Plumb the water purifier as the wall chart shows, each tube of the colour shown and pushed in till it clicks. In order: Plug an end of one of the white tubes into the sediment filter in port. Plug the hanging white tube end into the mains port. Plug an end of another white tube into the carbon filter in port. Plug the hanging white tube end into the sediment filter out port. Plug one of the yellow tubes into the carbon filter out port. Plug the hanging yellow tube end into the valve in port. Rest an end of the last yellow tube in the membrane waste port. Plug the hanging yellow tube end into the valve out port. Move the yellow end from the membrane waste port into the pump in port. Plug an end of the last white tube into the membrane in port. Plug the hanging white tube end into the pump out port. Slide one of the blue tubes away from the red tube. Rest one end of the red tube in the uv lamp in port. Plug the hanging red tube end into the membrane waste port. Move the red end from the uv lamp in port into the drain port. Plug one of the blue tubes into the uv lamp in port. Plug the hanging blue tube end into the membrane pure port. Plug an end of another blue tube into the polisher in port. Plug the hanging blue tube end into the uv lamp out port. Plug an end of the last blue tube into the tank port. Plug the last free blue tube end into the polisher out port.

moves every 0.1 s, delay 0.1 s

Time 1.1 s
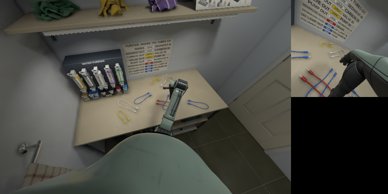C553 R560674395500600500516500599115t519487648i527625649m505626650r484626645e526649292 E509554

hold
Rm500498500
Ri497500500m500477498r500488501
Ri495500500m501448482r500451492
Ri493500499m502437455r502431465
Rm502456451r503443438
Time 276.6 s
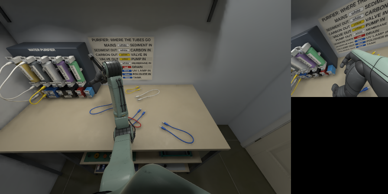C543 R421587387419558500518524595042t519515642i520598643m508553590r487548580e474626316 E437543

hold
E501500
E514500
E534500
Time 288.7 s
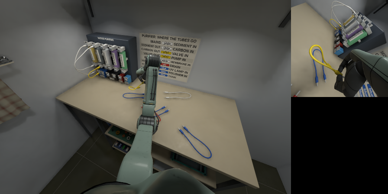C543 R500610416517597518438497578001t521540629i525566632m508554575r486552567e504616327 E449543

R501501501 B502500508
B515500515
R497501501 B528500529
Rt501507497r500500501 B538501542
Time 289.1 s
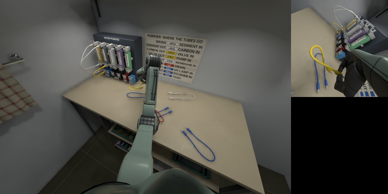C543 R500610416517597518438496578001t521540629i525566632m508554575r486552567e506616325 E449543

B545502551
R497500500i501493496 B548502554
B548502553
B545502550
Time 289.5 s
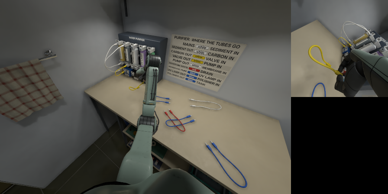C543 R500610415517597517438497578000t520541629i526566632m508554575r486552568e509616324 E449543

B537501542
B527501530
R504498499 B515500517
R505498499 B508500502
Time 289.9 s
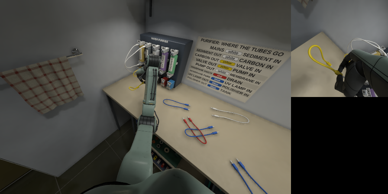C543 R500610415518597517438497578000t520541629i526566632m508554575r486552568e506616325 E449543

Rt502508497i501491495 B514500490
Rt502507497i500493495 B528500482
B539499478
R496503502 B540499477
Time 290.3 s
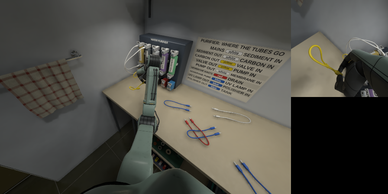C543 R500610416517597518438496578001t520540629i524566632m508554575r486552568e505616325 E449543

B532500482
R502498498 B519500490
hold
hold
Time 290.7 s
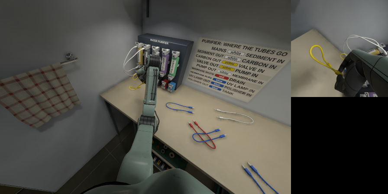C543 R501611416517597517438497579001t520541629i524567632m508554575r486552568e505616325 E449543

R501499499
hold
hold
hold
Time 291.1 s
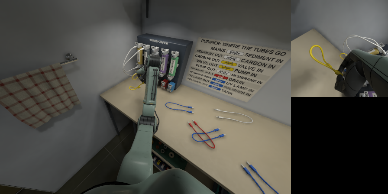C543 R500610416517597518438497578001t520541629i524567632m508554575r486552568e505616325 E449543

hold
E497500
E481500
E451500
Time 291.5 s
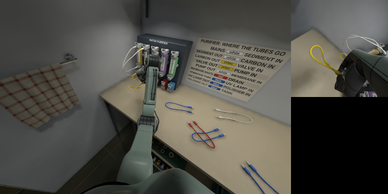C543 R499610416517597518437497578001t520541629i524567632m508554575r486552568e504616325 E448543

E419500
E399500
E398500
E418500
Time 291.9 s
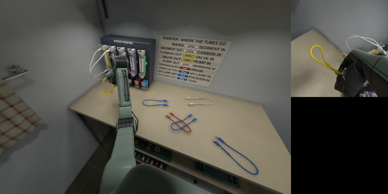C543 R437610404510597522415497553001t520541629i524567632m508554575r486552568e472616321 E429543

hold
hold
hold
hold
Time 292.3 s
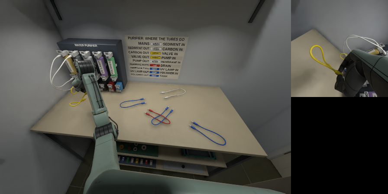C543 R401610385505597524406497533001t520541629i524567632m508554575r486552568e453616312 E416543

hold
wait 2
R495506494500497500500
R488515488499493500500
R480526480499488499500
